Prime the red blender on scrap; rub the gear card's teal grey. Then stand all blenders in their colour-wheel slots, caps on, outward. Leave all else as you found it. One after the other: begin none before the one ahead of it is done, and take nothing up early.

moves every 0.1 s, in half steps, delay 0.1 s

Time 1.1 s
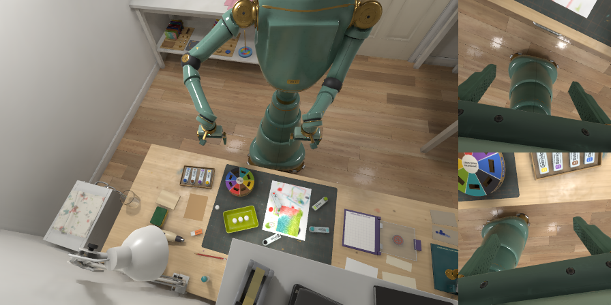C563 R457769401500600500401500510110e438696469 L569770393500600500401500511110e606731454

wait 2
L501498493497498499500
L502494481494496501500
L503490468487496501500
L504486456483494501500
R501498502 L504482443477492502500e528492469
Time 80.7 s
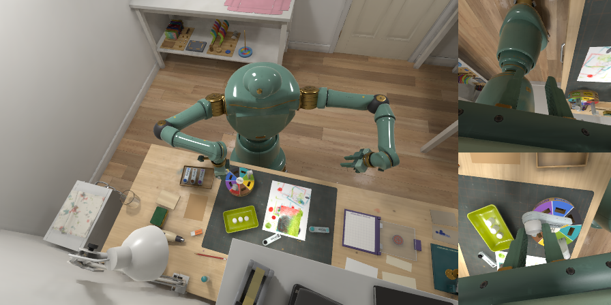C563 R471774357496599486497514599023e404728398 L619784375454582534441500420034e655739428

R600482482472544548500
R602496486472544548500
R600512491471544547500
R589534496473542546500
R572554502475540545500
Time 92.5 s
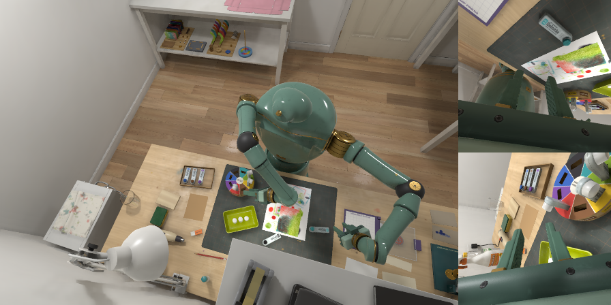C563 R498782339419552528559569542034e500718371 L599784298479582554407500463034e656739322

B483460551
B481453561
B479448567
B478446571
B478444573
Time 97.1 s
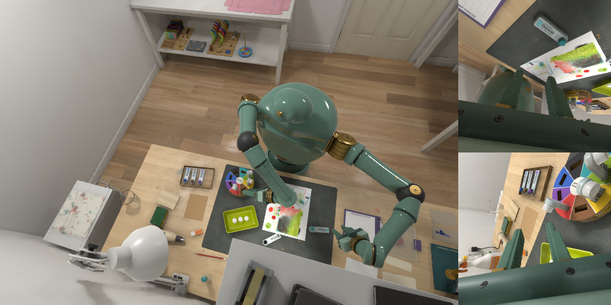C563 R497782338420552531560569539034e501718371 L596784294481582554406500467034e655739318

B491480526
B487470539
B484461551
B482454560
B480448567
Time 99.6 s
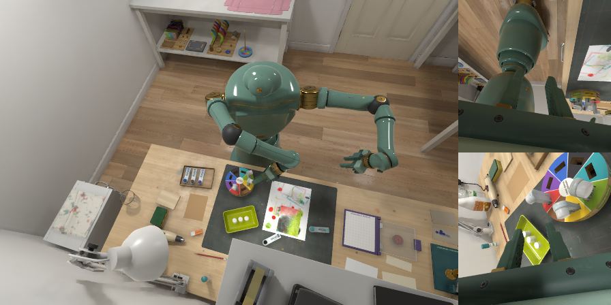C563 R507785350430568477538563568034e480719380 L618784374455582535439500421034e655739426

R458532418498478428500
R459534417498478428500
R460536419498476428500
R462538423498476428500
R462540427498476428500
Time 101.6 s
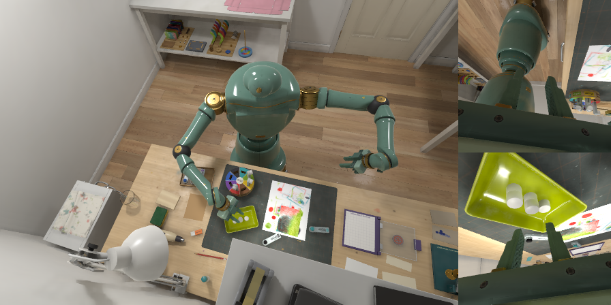C563 R489807312553580471547500588034e417764387 L618784374455582535439500421034e655739426

R513544499
R509550500502500499500
R502538499
R499520503
hold
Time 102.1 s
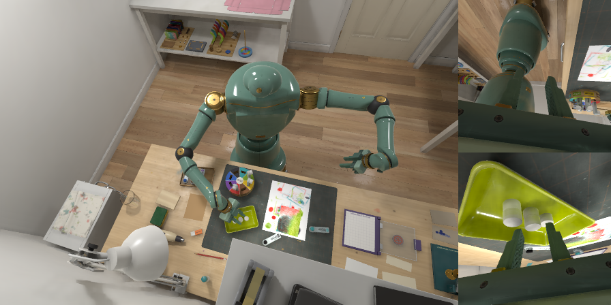C563 R491817311553580472547499588034e419768386 L618784374455582535439500421034e655739426

hold
R500500500500500500466
hold
hold
hold
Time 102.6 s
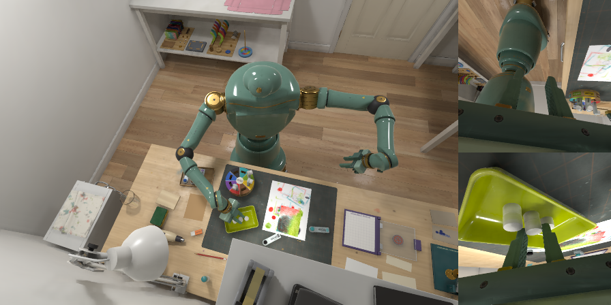C563 R490817311553580472547499588023e419769386 L618784374455582535439500421034e655739426

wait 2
R498478501
R495454504498498501500
R480432518497486499500
R460426536499472498500
R435434554500462500500
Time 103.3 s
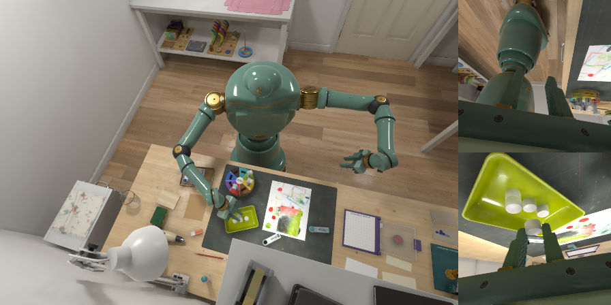C563 R487807314555580474541501591023e416765387 L618784374455582535439500421034e655739426

R419452568502456499500
R409468575502454499500
R406478577502452499500
R404488578503452501500
R404494578503454501500
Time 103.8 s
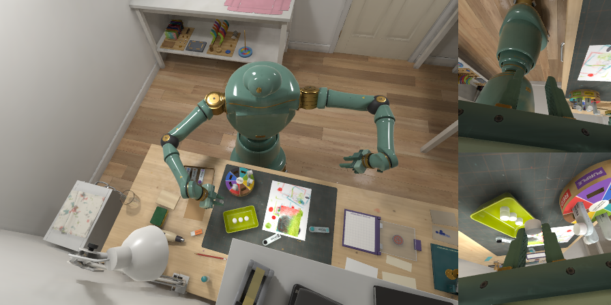C563 R464797332560580498502501600023e402757399 L618784374455582535439500421034e655739426

R404502578502454499500
R404510578502454499500
R405520575503454501500
R409528571503456501500
R422534560502460499500
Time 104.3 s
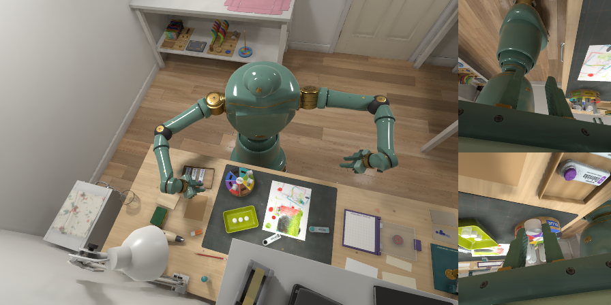C563 R438800352556580523461501592023e393754410 L618784374455582535439500421034e655739426

R439538548502466499500
R461536534501476502500
R476530520501484502500
R487518510501490502500
R495508504
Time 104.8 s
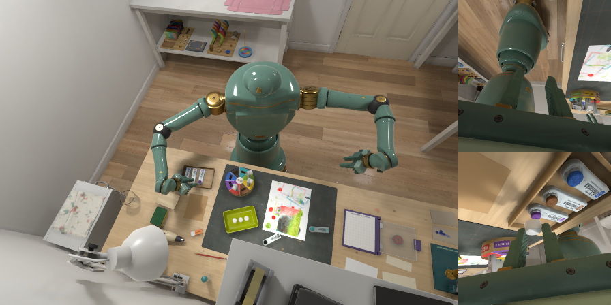C563 R426809362549580536440501580023e391754414 L618784374455582535439500421034e655739426

hold
hold
R517502514
R532506527
R532512527
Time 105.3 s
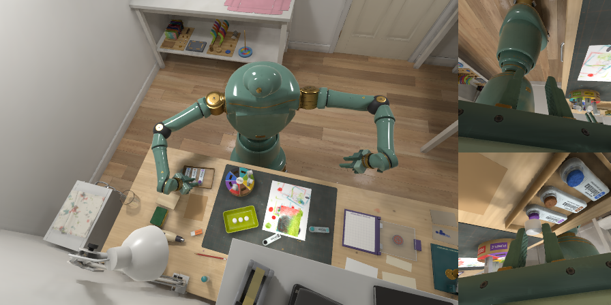C563 R428810364548580536440500580023e391754414 L618784374455582535439500421034e655739426

R524518519
R514522511
R504522505
R500520500499498498500
R500520500
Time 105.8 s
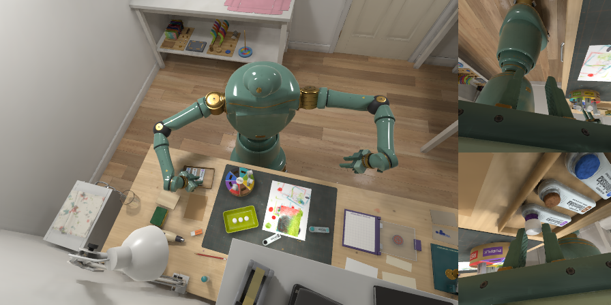C563 R432816367548580536440500580023e390756417 L618784374455582535439500421034e655739426

R498520501
R498518501
hold
hold
hold
hold
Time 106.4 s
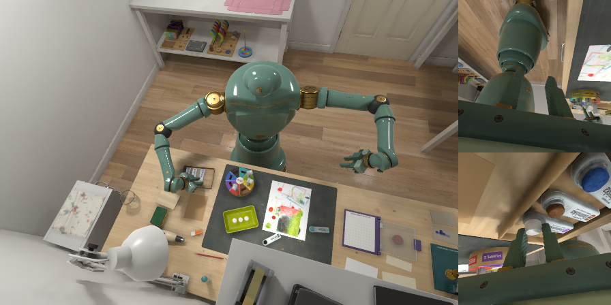C563 R432819367549579537439501579023e390758416 L618784374455582535439500421034e655739426

R499486503499500503500
R501464502502502504500
R502448499510516508500
R501448502520530515500
R499464503528542522500
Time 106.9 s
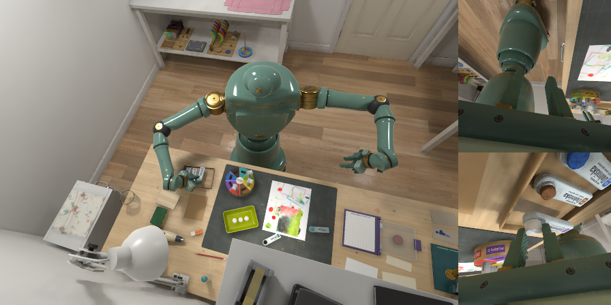C563 R432811367548580537446494584023e390756417 L618784374455582535439500421034e655739426

R496480502535552528500
R496486502538556531500
R498486501538556531500
R500486500538554531500
R503486501538554531500
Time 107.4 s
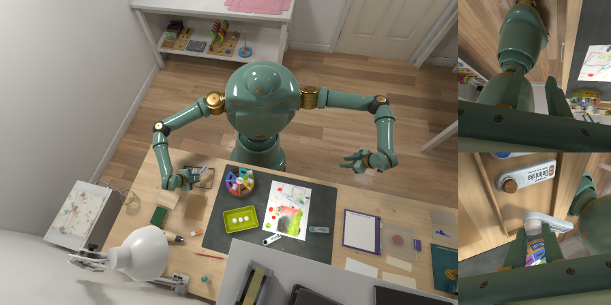C563 R432806367545579541498455589023e390754416 L618784374455582535439500421034e655739426

R506484499538556531500
R508482498540554530500
R510482498540554530500
R514482496541554532500
R516480497543554531500
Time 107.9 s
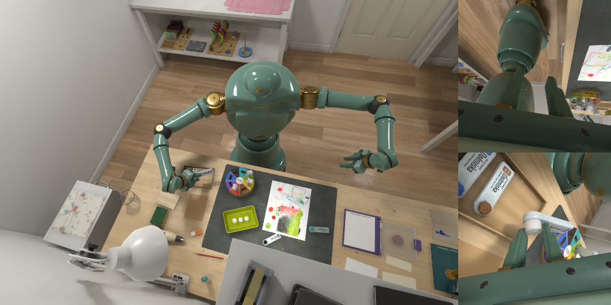C563 R434801367545576547554435553023e392754412 L618784374455582535439500421034e655739426

R518478496545552530500
R521476493545552530500
R523476492546550532500
R525474493546548532500
R527474492546548532500e516494477
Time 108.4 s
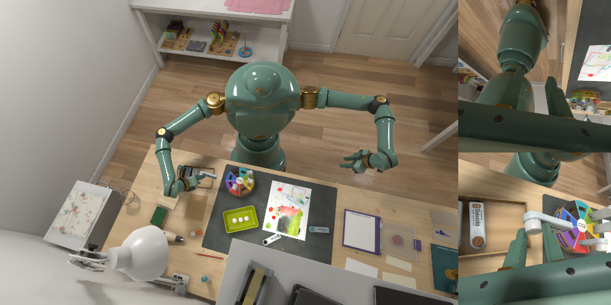C563 R439795365549568555584447491023e395754407 L618784374455582535439500421034e655739426

R531474490548546533500
R533476489549546535500
R536476488549544535500
R539478489551542534500
R541482490552540535500
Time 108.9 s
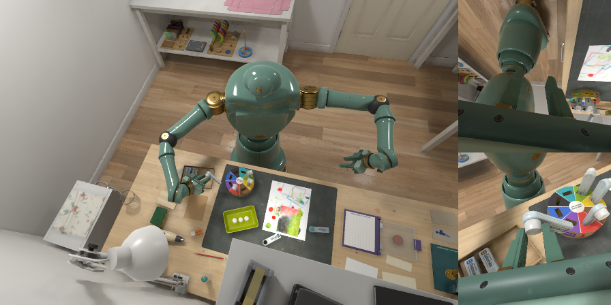C563 R448788362554558561579491439023e401753400 L618784374455582535439500421034e655739426

R543484489550538536500
R548490489551538538500
R550498490551536538500
R548510495545530536500
R546518499538524531500
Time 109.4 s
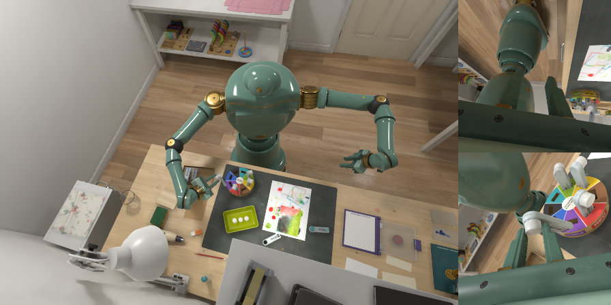C563 R461786359557547567547549426023e408757392 L618784374455582535439500421034e655739426

R537520503529518524500
R526518503519512518500
R514510502509506509500
R505504502503502503500
hold
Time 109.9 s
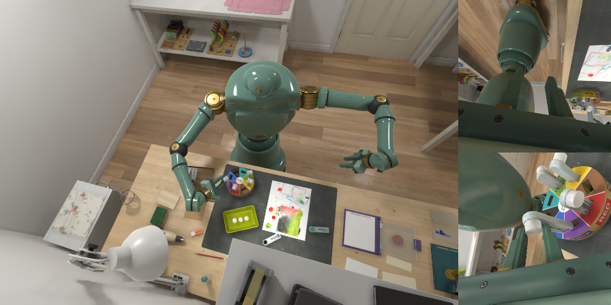C563 R469791359558543569528569433023e413763390 L618784374455582535439500421034e655739426

hold
hold
R510508502498502501500
R520516504496504502500
R515516504
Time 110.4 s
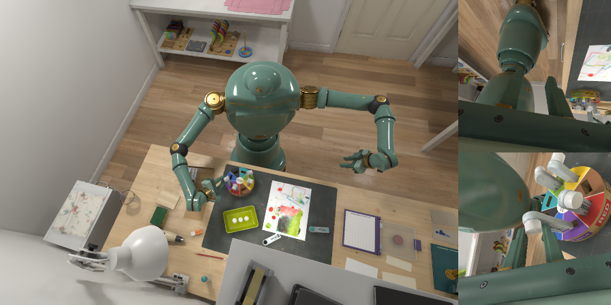C563 R470792359558544568527569433023e413764390 L618784374455582535439500421034e655739426

R503514503
R501514502
R500512500
R500506500
R499502503
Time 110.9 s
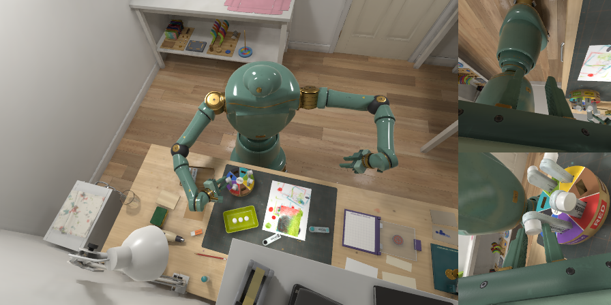C563 R472796360559544568526569432023e413767390 L618784374455582535439500421034e655739426

hold
hold
R500510500
R500524500
R500526500
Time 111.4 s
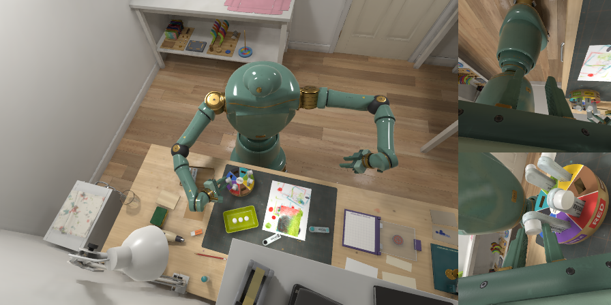C563 R472798360559544568526569432023e413767390 L618784374455582535439500421034e655739426

R500522500500500500515
R501512502500500500511
hold
hold
hold
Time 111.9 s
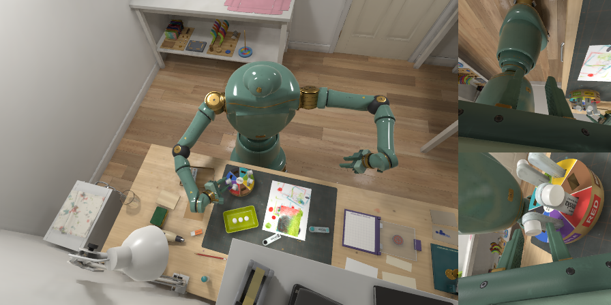C563 R472802360559544568526569432034e414769390 L618784374455582535439500421034e655739426

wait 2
R483492488
R469486470496498502500
R474486453485492516500
R486490441472486535500
R503498435463480548500
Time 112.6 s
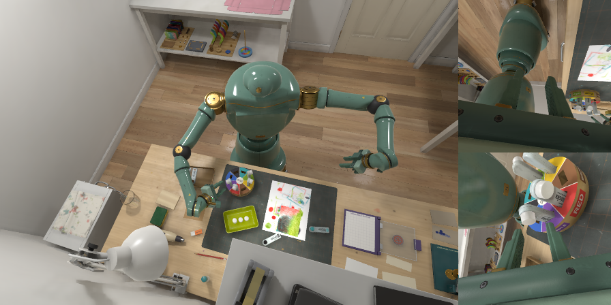C563 R467800352552554566523566428034e417763386 L618784374455582535439500421034e655739426

R514504432457478555500
R520508429454478559500
R522510428452478558500
R524510429452478558500
R524508429453478559500
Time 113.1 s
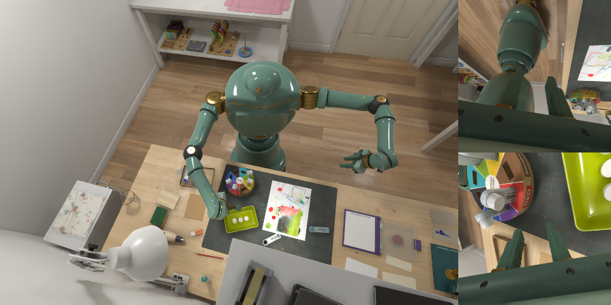C563 R471802333503591542512541410034e435749376 L618784374455582535439500421034e655739426

R524510427454478559500
R524510429455478554500
R522512439459480550500
R520512449463484544500
R515512462471486533500e553502500
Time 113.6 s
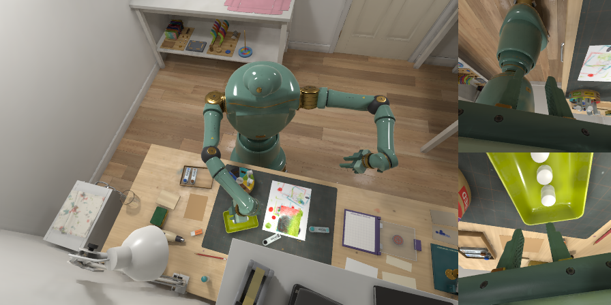C563 R477805315453588501516510402034e457746372 L618784374455582535439500421034e655739426

R509510476481490522500e536496501
R504506489490494511500e518498501
R503502497495498504500
hold
hold
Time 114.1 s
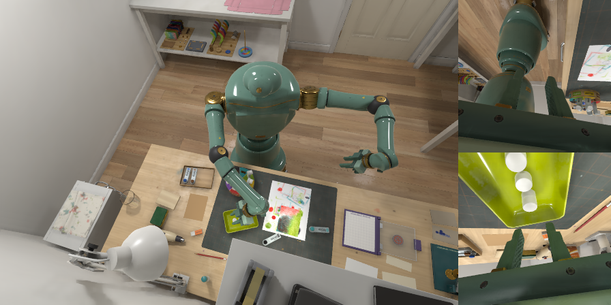C563 R479807310441580488521501402034e466747372 L618784374455582535439500421034e655739426

hold
R498524501497500499500
R496546502
R498550501
R501538502
R501520502
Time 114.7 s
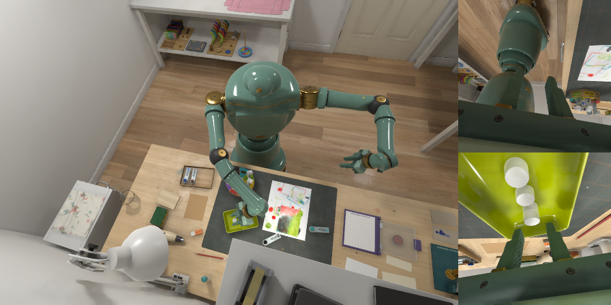C563 R478815310441580487521500402034e467752372 L618784374455582535439500421034e655739426

hold
hold
R501500502500500500466
hold
hold
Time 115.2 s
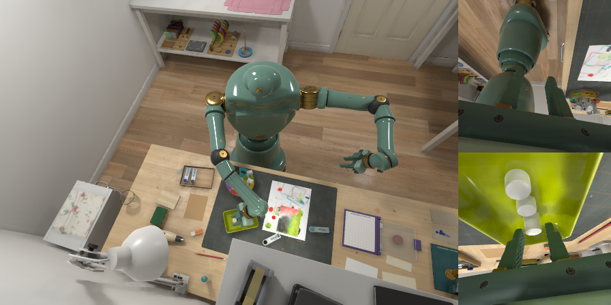C563 R479818310441580487521500402023e467754372 L618784374455582535439500421034e655739426

hold
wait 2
R498476501
R494454505500504500500
R464452528500526500500
R431462552500550500500
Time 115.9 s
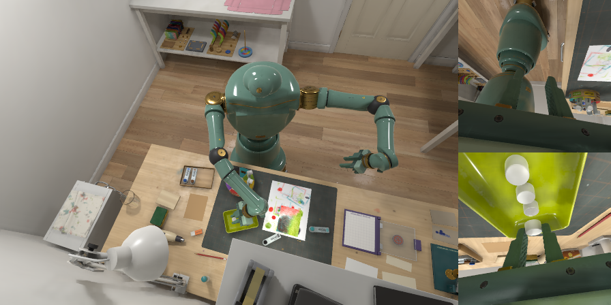C563 R477812312441580489518499402023e466750372 L618784374455582535439500421034e655739426

R411474565502566499500
R402484574502574499500
R399492578503578501500
R401494577503578501500
R403496576501578502500
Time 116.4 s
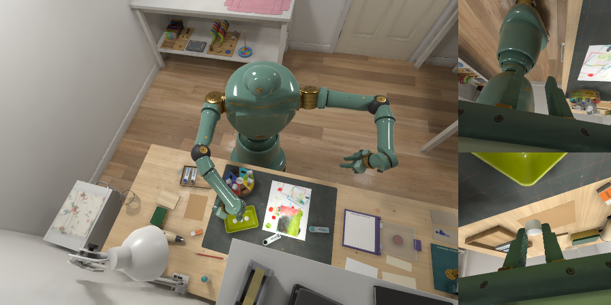C563 R453807330446580526455500410023e446744373 L618784374455582535439500421034e655739426

R405498575500576500500
R405500575502576499500
R406500572503578501500
R409502569503578501500
R412506567500574500500
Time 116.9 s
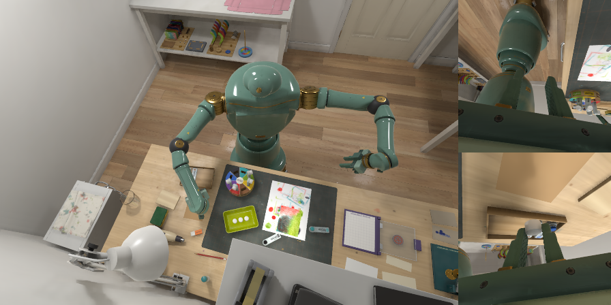C563 R427806349477580555407500462023e419744384 L618784374455582535439500421034e655739426

R421508559500564500500
R434508548501554502500
R452508535503540501500
R467508524500528500500
R484506512500514500500
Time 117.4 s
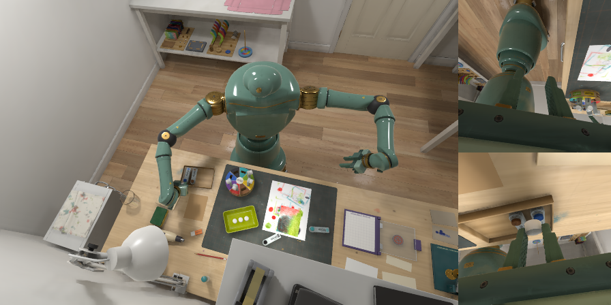C563 R409809361507580560401500512023e401749399 L618784374455582535439500421034e655739426

R494502505500504500500
hold
hold
hold
R506502522
R509504542
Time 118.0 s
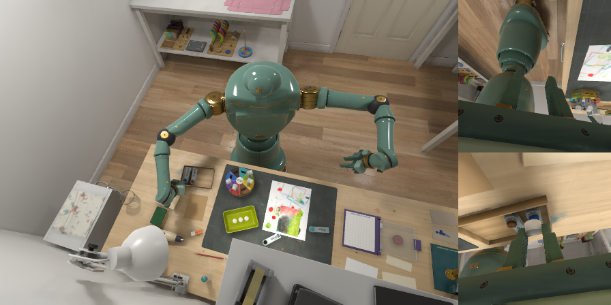C563 R407810362510580559401500516023e399750401 L618784374455582535439500421034e655739426

R507512543
R506520532e484506527
R504524518e493506510
R501522506
R501520502
